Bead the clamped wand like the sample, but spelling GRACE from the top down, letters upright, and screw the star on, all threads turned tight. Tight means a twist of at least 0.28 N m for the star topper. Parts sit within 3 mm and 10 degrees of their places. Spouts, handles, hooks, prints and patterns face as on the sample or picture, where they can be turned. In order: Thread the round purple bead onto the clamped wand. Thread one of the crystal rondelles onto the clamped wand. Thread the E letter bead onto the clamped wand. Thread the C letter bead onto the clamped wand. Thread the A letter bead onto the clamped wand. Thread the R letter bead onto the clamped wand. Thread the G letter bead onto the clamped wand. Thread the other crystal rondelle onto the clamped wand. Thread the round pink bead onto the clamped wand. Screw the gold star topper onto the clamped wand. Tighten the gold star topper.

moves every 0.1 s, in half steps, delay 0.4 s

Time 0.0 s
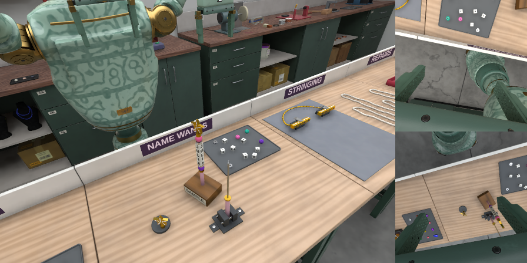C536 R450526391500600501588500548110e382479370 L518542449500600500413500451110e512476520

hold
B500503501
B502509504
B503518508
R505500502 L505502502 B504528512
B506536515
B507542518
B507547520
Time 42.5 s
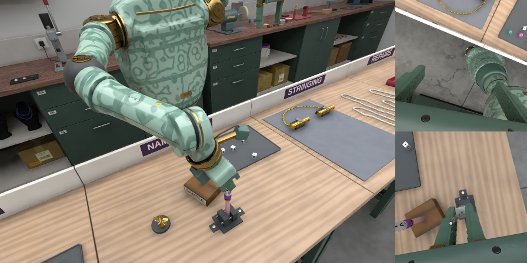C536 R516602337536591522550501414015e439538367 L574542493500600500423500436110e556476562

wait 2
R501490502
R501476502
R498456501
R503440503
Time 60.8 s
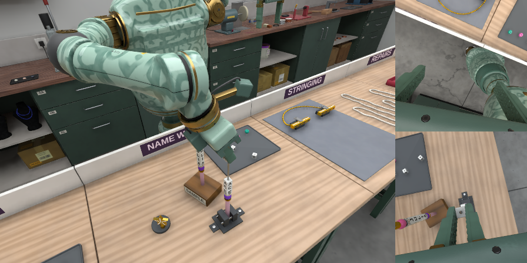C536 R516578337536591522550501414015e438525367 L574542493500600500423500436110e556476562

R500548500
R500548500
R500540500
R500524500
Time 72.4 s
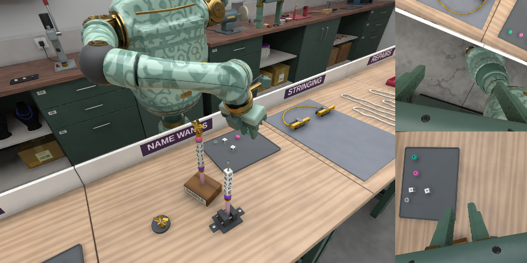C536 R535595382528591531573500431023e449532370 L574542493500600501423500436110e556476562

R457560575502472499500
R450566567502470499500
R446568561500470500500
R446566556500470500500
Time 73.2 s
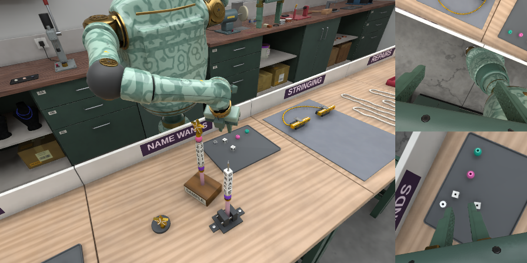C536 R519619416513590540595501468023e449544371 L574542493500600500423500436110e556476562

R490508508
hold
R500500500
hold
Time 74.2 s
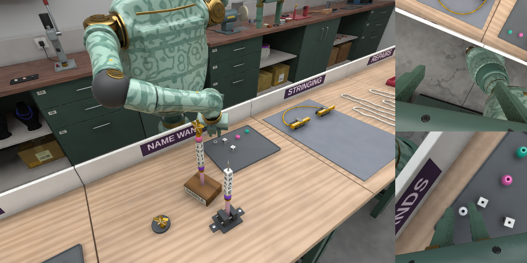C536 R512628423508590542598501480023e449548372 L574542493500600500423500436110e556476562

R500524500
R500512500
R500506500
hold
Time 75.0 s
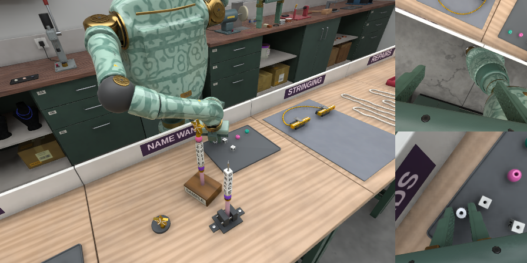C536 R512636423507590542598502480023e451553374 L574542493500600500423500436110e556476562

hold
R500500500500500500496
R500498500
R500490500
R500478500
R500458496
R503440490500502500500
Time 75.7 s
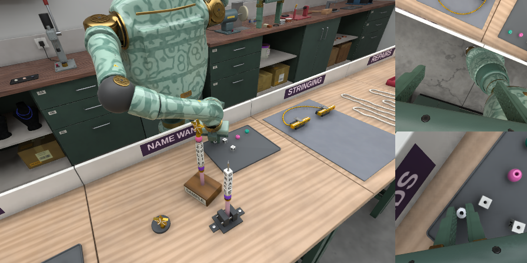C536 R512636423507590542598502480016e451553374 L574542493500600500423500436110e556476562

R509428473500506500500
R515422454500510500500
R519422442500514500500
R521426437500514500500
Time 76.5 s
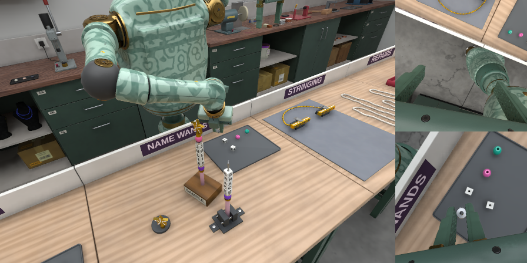C536 R517612412511591541596501472016e445538369 L574542493500600500423500436110e556476562

R520426433500516500500
R519428429500516500500
R514436422500520500500
R506444417500524500500
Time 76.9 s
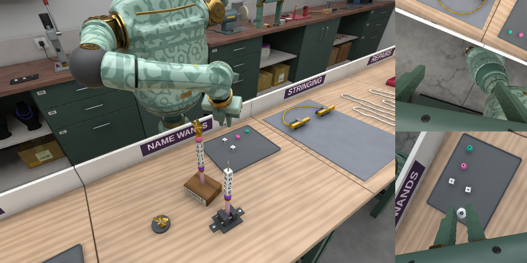C536 R522596397516590540592501461016e444530368 L574542493500600500423500436110e556476562

R495456410498528501500
R484468406498532501500
R475480403500534500500
R470490402500534500500
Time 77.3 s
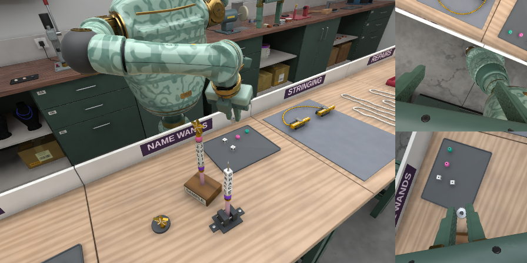C536 R525581380521590538586502448016e443523368 L574542493500600500423500436110e556476562

R468496403498534501500
R468500407498532501500
R470504419498526501500
R474508435498518501500
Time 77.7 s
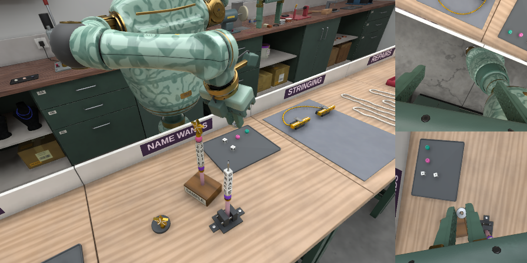C536 R522575359529590531571502429016e438521367 L574542493500600500423500436110e556476562

R482508456500510500500
R488506474500506500500
R494502489
hold
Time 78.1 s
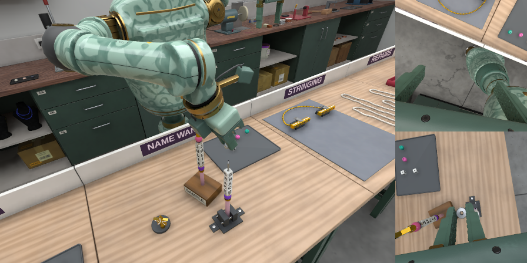C536 R514576339535591523553502415016e436522367 L574542493500600500423500436110e556476562

hold
hold
R506500504497500499500
R512502508
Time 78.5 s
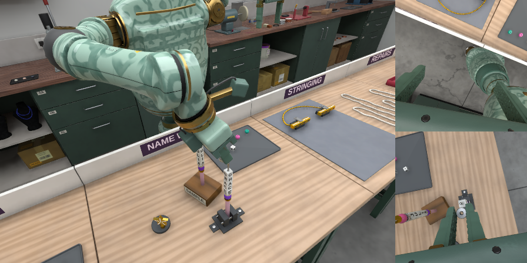C536 R513577335535591523550502414016e436523366 L574542493500600500423500436110e556476562

R515504512
R516506509
R510510505
R503512503
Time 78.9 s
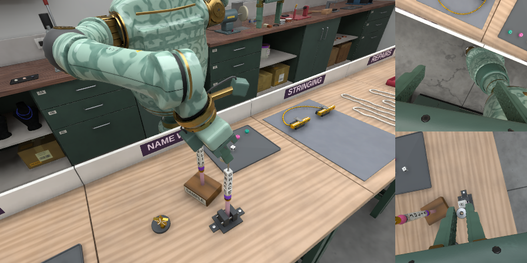C536 R514577336536591521550501414016e437523367 L574542493500600500423500436110e556476562

R499514503
R498516501
R498526501
R500528500
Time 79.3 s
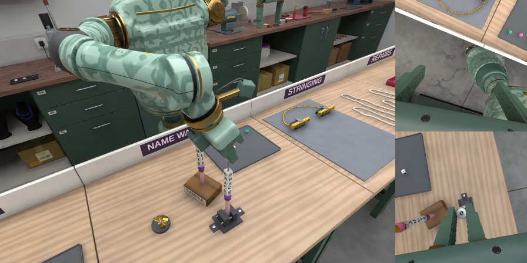C536 R516579337536591521550501414016e438524367 L574542493500600500423500436110e556476562

R500520500
R500512500
R500506500
R500502500500500500513
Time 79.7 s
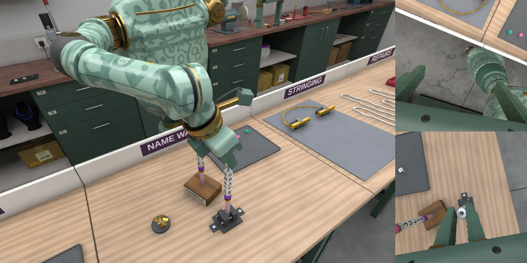C536 R516584337536591522550501414016e438527367 L574542493500600500423500436110e556476562

hold
hold
hold
hold
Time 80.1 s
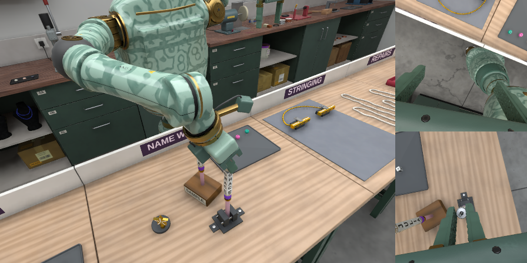C536 R516586337536591522550501414018e438528367 L574542493500600500423500436110e556476562

hold
R501490502
R507482506
R525482521
R542492540
R557504556
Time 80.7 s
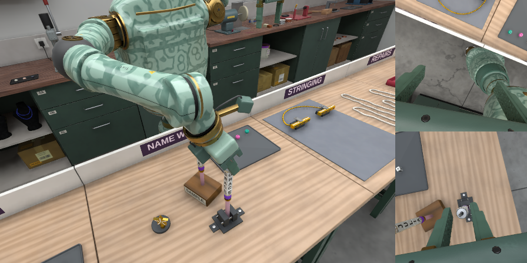C536 R516586337536591522550501414029e438528367 L574542493500600500423500436110e556476562

R564514570e533500509
R559522580
R549526586
R535534589
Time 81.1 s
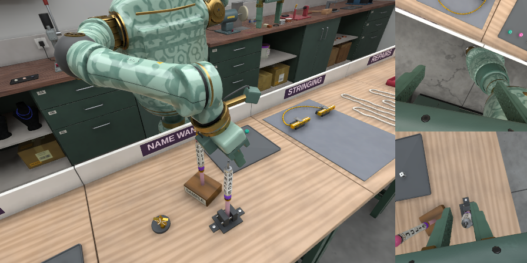C536 R523584343536591521550501414029e443527368 L574542493500600500423500436110e556476562

R525538591
R515542593
R509544593
R504546592
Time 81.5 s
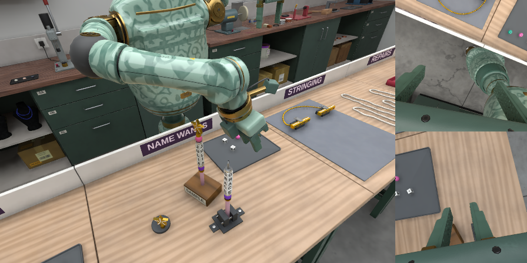C536 R535589361536591521550501414029e448528369 L574542493500600501423500436110e556476562

R502548591
R501550589
R499552590
R499554590
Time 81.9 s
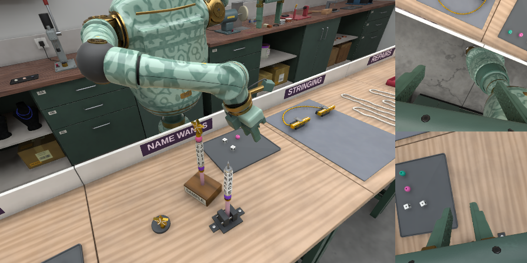C536 R538599381536591521550500414029e449532370 L574542493500600500423500436110e556476562

R498556586
R497556584
R494554583
R495548572
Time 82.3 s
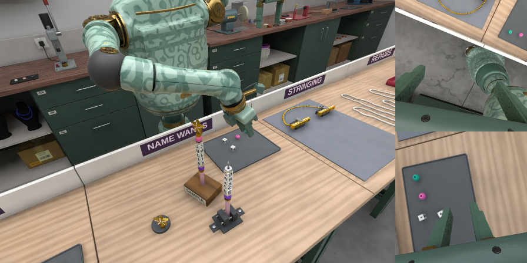C536 R539610402536591521550501414029e454538372 L574542493500600500423500436110e556476562

R496540559
R496526542
R496514525
R498506511
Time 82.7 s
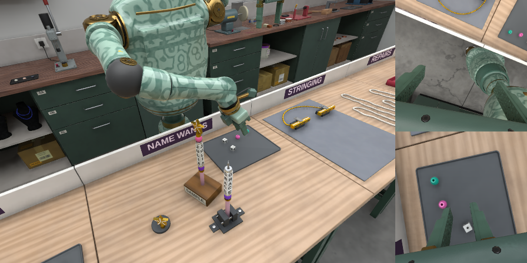C536 R538622420536591522550501414029e461546377 L574542493500600500423500436110e556476562

R499502503
hold
hold
R499508498
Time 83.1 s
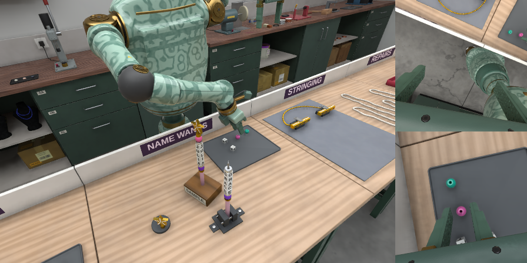C536 R537628428536591522550501414029e463550379 L574542493500600500423500436110e556476562

R499520498
R500530500
R498532501
R498524501
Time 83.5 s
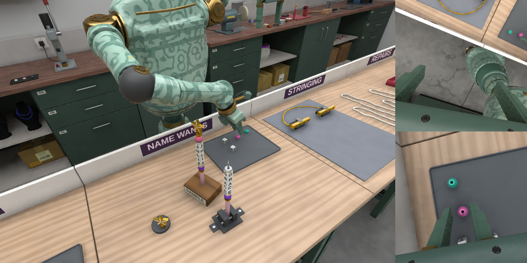C536 R537629428536591522550501414029e463550379 L574542493500600500423500436110e556476562

R500514500
R500506500
R498502501
R498500501502500499486
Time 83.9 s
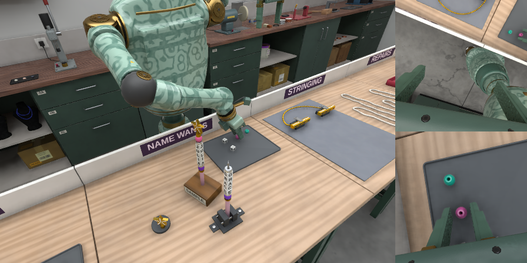C536 R537635428536591522550501414029e463554381 L574542493500600500423500436110e556476562

hold
R500498500500500500500
hold
hold
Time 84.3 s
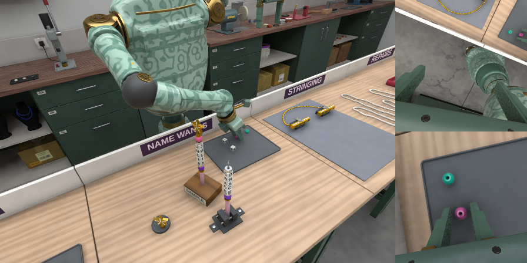C536 R537636428536591522550501414029e463555381 L574542493500600500423500436110e556476562

hold
hold
R500500500500500500495
hold
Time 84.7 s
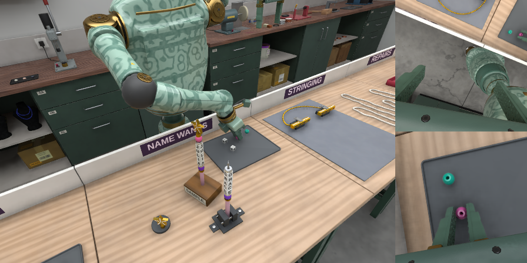C536 R537636428536591522550501414018e463555381 L574542493500600500423500436110e556476562

hold
R498490501
R499476498
R500456496e500466489
R498440488e496454482
R498432465
R498430441
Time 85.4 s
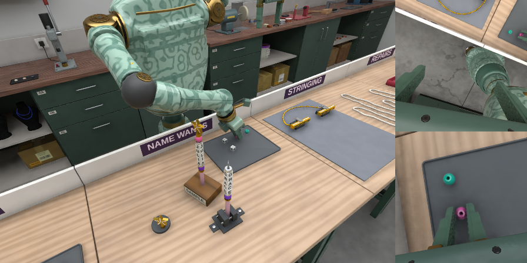C536 R537633428536591522550501414018e463553380 L574542493500600500423500436110e556476562

R498430424
R498432420
R496436420
R496436420
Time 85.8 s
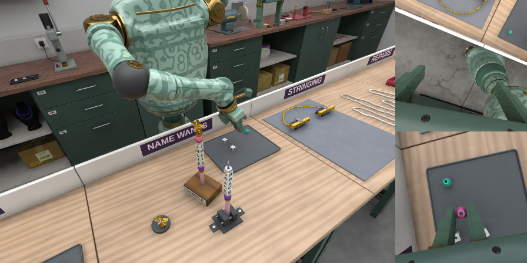C536 R537619420536591522550501414018e459543375 L574542493500600500423500436110e556476562

R497436418
R497434418
R494436419
R491440418
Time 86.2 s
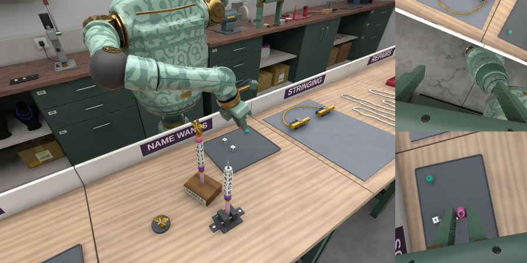C536 R536605402536591522550501414018e451534370 L574542493500600500423500436110e556476562

R486444416
R481446413
R475452413
R468458412
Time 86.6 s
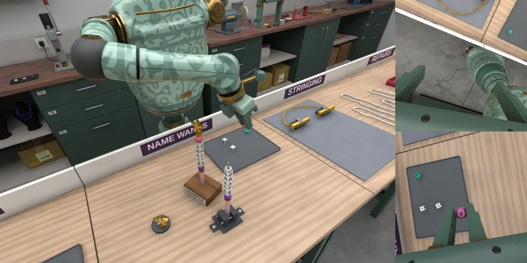C536 R535591384536591522550501414018e445527368 L574542493500600500423500436110e556476562

R462464409
R456470410
R453478413
R450486416
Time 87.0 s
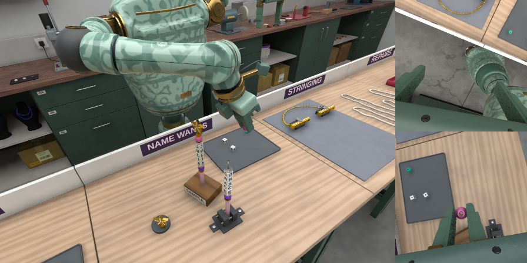C536 R530580364536591522550501414018e440523367 L574542493500600500423500436110e556476562

R454496427
R460504444
R471506462
R481504477
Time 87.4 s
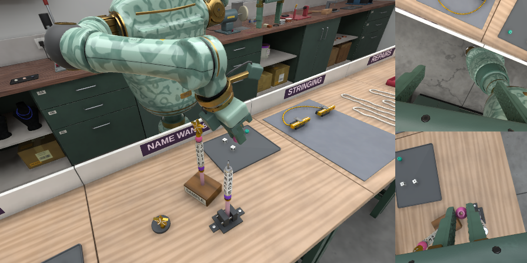C536 R519575345536591523550501414018e437521367 L574542493500600500423500436110e556476562

R492502490
hold
hold
hold
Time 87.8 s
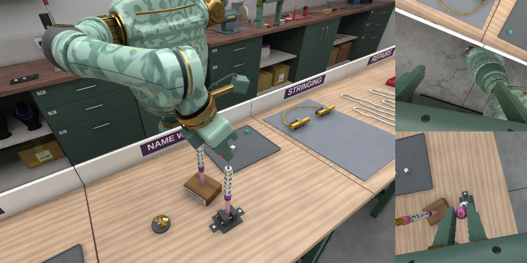C536 R513576335536591522550501414018e436522367 L574542493500600500423500436110e556476562

hold
R507502506
R512504510
R514506510
R514508508
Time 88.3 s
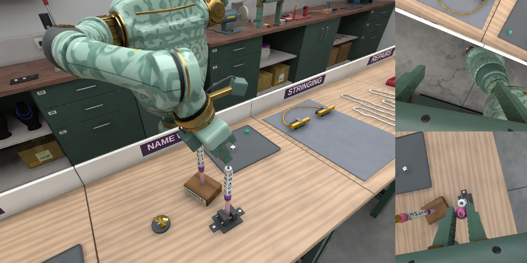C536 R513576335536591522550501414018e436522367 L574542493500600500423500436110e556476562

R508512505
R503514503
R500518500
R498520501
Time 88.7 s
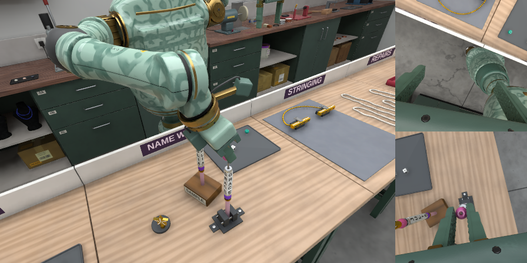C536 R516578337536591522550501414018e438523367 L574542493500600500423500436110e556476562

R498518501
R500514500
R500508500
R500502500499502498511
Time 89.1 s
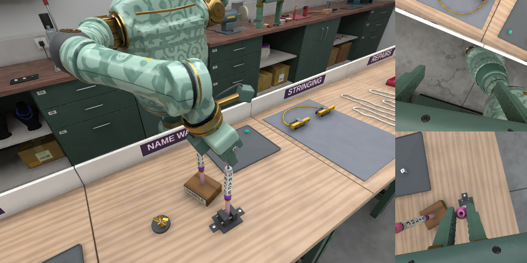C536 R516582337536591522550501414018e438525367 L574542493500600500423500436110e556476562

hold
R500500500500500500500
hold
hold
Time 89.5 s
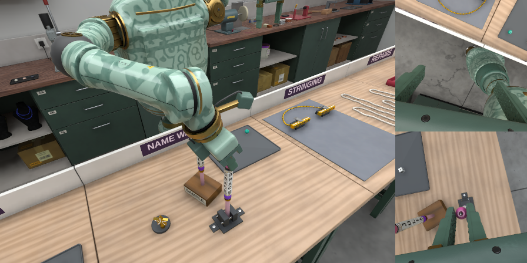C536 R516584337536591522550501413020e438526367 L574542493500600500423500436110e556476562

R498498501
hold
hold
hold
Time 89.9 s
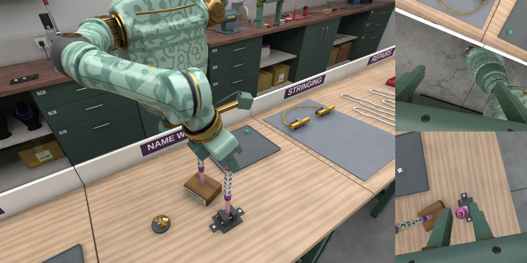C536 R516584337536591522550501413029e438527367 L574542493500600500423500436110e556476562

R492498496
R479498491500500500506
R461498480498502501500
R444500474497506503500
R436518481495514510500
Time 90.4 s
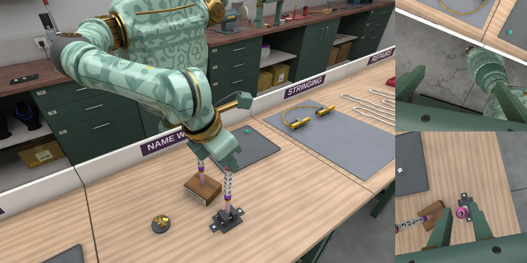C536 R515584337536591522550501413029e438526366 L574542493500600500423500436110e556476562

R436538494493524515500
R438546499494530517500
R439548501494532519500e458496501
R439548501495530521500
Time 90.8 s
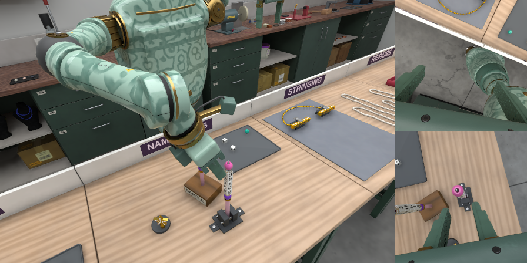C536 R504586332534592518545501411035e429526365 L574542493500600500423500436110e556476562

R439548501495530521500
R439548501497532520500
R439548501497532520500
R439548501499530522500
